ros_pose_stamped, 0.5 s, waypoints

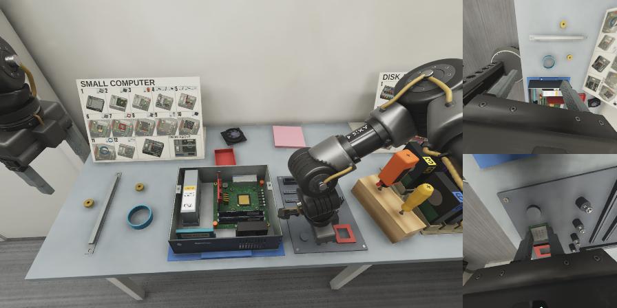R 393 -271 19, 1 -31 -95, 100 4 0, 29. L 430 311 306, 0 0 -100, 97 -23 0, 87. Base. Head -3 47. Camera 130 -3 650, 68 -4 -73, -5 -100 0
right_pose: {position: {x: 0.3929, y: -0.2711, z: 0.0192}, orientation: {x: 0.685, y: 0.712, z: -0.108, w: 0.111}}
right_gripper: {position: 0.0287}
left_pose: {position: {x: 0.4301, y: 0.3111, z: 0.3062}, orientation: {x: 0.784, y: 0.621, z: 0.000, w: 0.001}}
left_gripper: {position: 0.0873}
base: {forward: 0.0000, left: 0.0000, turn_left: 0.000}
head: {pan: -0.051, tilt: 0.819}

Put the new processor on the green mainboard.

right_pose: {position: {x: 0.4127, y: -0.2392, z: 0.0819}, orientation: {x: 0.842, y: 0.524, z: -0.064, w: 0.112}}
right_gripper: {position: 0.0209}
left_pose: {position: {x: 0.4303, y: 0.3109, z: 0.3064}, orientation: {x: 0.784, y: 0.621, z: 0.000, w: 0.000}}
head: {pan: -0.049, tilt: 0.821}
